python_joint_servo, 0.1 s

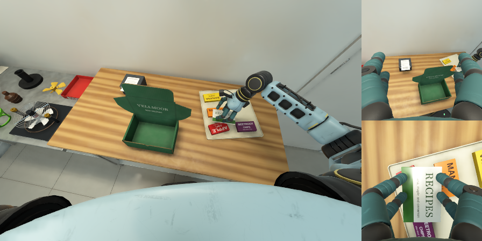R joints 28 57 -39 104 77 -79 47, 447 -236 105, 3 35 -94, 96 -26 -6, 44, tips 19 -30 131, 19 30 131, -19 34 131, -19 -34 131. L joints 27 59 46 130 101 -99 108, 367 321 562, 79 -48 -39, -46 -88 13, 112, tips 19 66 131, 19 -66 131, -19 -66 131, -19 66 131. Torso joints 824. Base. Head -5 60. Camera 119 -6 647, 49 -5 -87, -9 -100 0
right.servo_j([0.495, 0.989, -0.680, 1.816, 1.338, -1.380, 0.819])
right.gripper.move(0.044)
right.move_thumb(0.019, -0.030, 0.131)
right.move_index(0.019, 0.030, 0.131)
right.move_middle(-0.019, 0.034, 0.131)
right.move_ring(-0.019, -0.034, 0.131)
left.servo_j([0.472, 1.032, 0.795, 2.267, 1.761, -1.723, 1.887])
left.gripper.move(0.112)
left.move_thumb(0.019, 0.066, 0.131)
left.move_index(0.019, -0.066, 0.131)
left.move_middle(-0.019, -0.066, 0.131)
left.move_ring(-0.019, 0.066, 0.131)
torso.move(0.824)
base.move(0.000, 0.000, 0.000)
head.move(-0.091, 1.053)

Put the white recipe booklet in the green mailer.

right.servo_j([0.441, 0.996, -0.685, 2.043, 1.232, -1.365, 1.230])
right.gripper.move(0.045)
right.move_thumb(0.019, -0.031, 0.131)
right.move_middle(-0.019, 0.013, 0.126)
right.move_ring(-0.019, -0.014, 0.126)
